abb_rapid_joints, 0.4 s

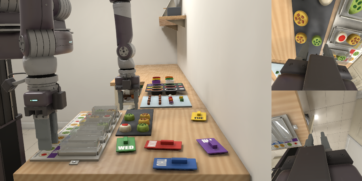R joints 48 35 43 111 0 -9 -48, 225 -369 109, 0 0 -100, 0 -100 0, 28. L joints -11 36 59 82 2 3 -81, 352 130 64, 0 0 -100, -100 0 0, 50. Torso joints 913. Base. Camera 487 -948 330, -9 98 -18, 100 9 -4
T_ROB_R: MoveAbsJ [47.5,34.9,43.0,111.5,0.2,-9.2,-47.8], vmax, fine, tool0;
T_ROB_R: g_MoveTo 28.4;
T_ROB_L: MoveAbsJ [-11.1,35.9,59.1,82.1,2.1,2.9,-81.2], vmax, fine, tool0;
T_ROB_L: g_MoveTo 50.2;
Set_torso [912.7];
Set_base [0.0,0.0,0.0];

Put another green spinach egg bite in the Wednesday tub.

T_ROB_R: MoveAbsJ [47.5,34.9,43.1,111.5,0.2,-9.2,-47.9], vmax, fine, tool0;
T_ROB_L: MoveAbsJ [-11.7,39.3,62.8,75.2,-6.9,2.4,-71.5], vmax, fine, tool0;
T_ROB_L: g_MoveTo 47.2;
Set_base [0.2,0.0,0.0];
